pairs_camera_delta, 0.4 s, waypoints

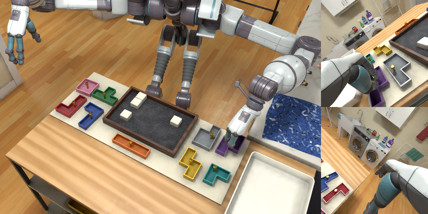R -527 -230 1208, -2 65 76, -27 73 -63, 119, tips 21 -14 152, 30 130 154, 6 130 155. L 297 133 1249, -2 65 76, 58 -61 54, 4, tips 21 -46 153, 33 -68 155, 9 -73 154. Base. Camera 1092, 2 -65 -76

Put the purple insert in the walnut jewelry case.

R: position x=+0 y=+0 z=+0 thumb thumb_x=+0 thumb_y=+0 thumb_z=+0 index index_x=+0 index_y=+0 index_z=+0 | L: position x=-27 y=-40 z=-37 rotation rx=+0.1 ry=-4.1 rz=-4.6 grip=-4 thumb thumb_x=+1 thumb_y=-7 thumb_z=-2 index index_x=+0 index_y=+4 index_z=-1 middle middle_x=+0 middle_y=+4 middle_z=-1
